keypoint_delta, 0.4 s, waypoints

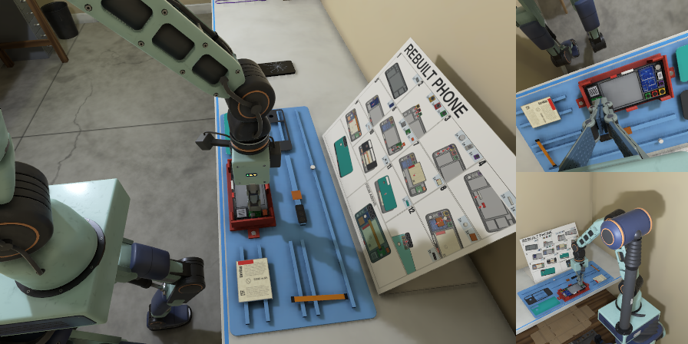R -24 535 352, 0 100 -1, -4 1 100, 0. Camera 578, -2 78 63, 100 3 0

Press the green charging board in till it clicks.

R500505499501499497500499506
